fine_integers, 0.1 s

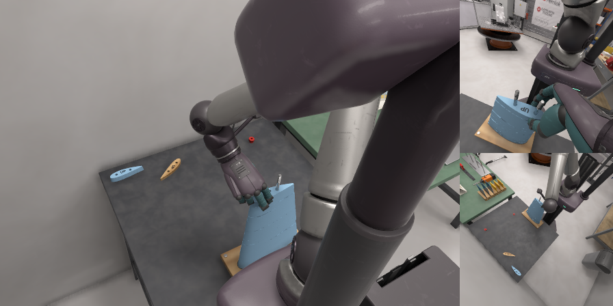R 306 -38 317, -3 -34 -94, -100 2 3, 21, tips 15 29 124, 23 65 125, 6 65 125, -10 43 56, -22 41 51. Base. Camera -148 334 1041, 60 -37 -71, -48 -87 4
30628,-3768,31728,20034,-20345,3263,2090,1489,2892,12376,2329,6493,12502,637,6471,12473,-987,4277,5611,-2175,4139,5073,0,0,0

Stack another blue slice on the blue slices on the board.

30634,-3816,31784,20033,-20359,3255,2181,1489,2692,12376,2329,6693,12502,637,6671,12473,-1004,4260,5598,-2103,4059,5141,19,-12,-3
